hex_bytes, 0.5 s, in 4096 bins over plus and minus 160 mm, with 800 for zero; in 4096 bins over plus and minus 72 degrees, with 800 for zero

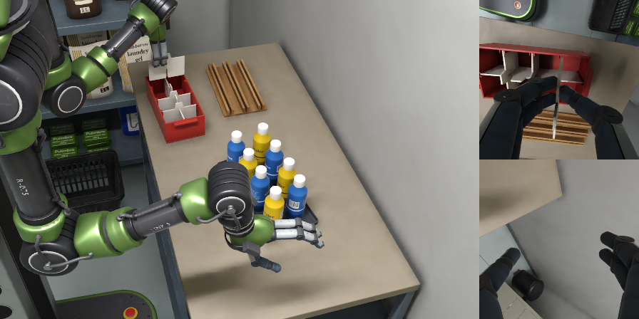R 137 915 648, 78 62 6, 62 -78 5, 100, tips 0 -59 146, 12 58 147, -12 58 147. L -209 979 1366, 0 100 0, -35 0 94, 0, tips 0 7 145, 12 -9 146, -12 -9 146. Base. Camera 1153, 2 71 70, 100 -3 0

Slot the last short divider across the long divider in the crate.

8008008008008008003508008008008008008008008008007EE8239B88807E9822FFF800800800800800800800800800800800800
